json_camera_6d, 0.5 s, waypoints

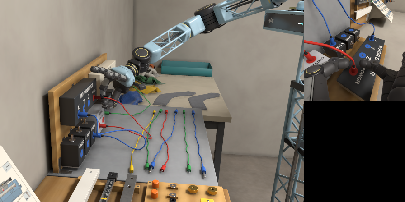R -184 -5 1177, -49 62 -62, 0 -71 -71, 23, tips 0 -24 158, 30 124 157, 0 22 160, -30 125 157. Base. Camera 529, 4 -95 -30
{"arm": {"position": [-0.184, -0.005, 1.177], "rotation": [0.870, 0.347, -0.350, -0.002, -0.708, -0.706], "gripper": 0.023, "thumb": [0.000, -0.024, 0.158], "index": [0.030, 0.124, 0.157], "middle": [0.000, 0.022, 0.160], "ring": [-0.030, 0.125, 0.157]}, "base": [0.000, 0.000, 0.000]}

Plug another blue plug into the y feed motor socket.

{"arm": {"position": [-0.151, -0.016, 1.187], "rotation": [0.872, 0.379, -0.310, -0.011, -0.618, -0.786], "gripper": 0.023, "thumb": [0.000, -0.025, 0.158], "index": [0.030, 0.124, 0.157], "middle": [0.000, 0.022, 0.160], "ring": [-0.030, 0.125, 0.156]}, "base": [0.000, 0.000, 0.000]}
